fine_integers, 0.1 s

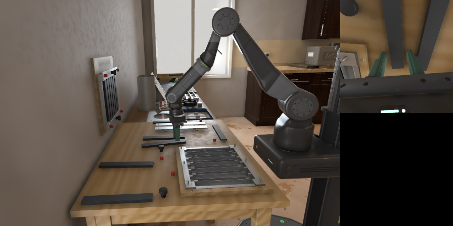R 542 -178 36, 0 0 -100, 17 -99 0, 40. Base. Camera 591 824 464, -2 -96 -29, -100 3 -3
54202,-17783,3641,-31298,-2699,26,3995,0,0,0

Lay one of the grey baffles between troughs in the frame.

54091,-17840,2381,-31283,-2803,47,3995,-1,8,0
